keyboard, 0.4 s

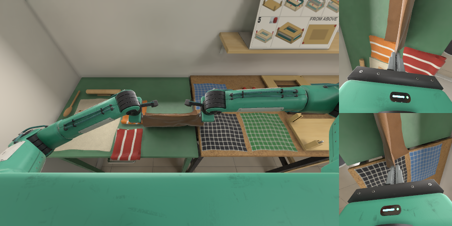R 167 560 379, 0 93 36, 1 -36 93, 3. L -151 562 376, 0 93 36, 0 36 -93, 3. Base. Head 0 55. Camera 1505, 0 82 57, 100 0 0

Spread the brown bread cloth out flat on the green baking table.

R> f36 s41 k1 L> f36 s41 k1
